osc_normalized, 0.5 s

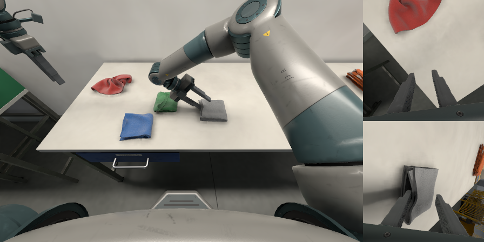R 580 -112 858, -3 -80 -60, -2 -60 80, 55. L 596 544 981, 1 -1 -100, -50 -87 0, 39. Base. Head 0 52. Camera 131 3 1288, 61 0 -79, 0 -100 0

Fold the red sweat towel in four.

[-0.001, 0.157, 0.160, 0.178, -0.038, -0.042, 0.14, 0.000, 0.000, 0.000, 0.000, 0.000, 0.000, 0.39, 0.000, 0.000, 0.000, 0.000, 0.000]
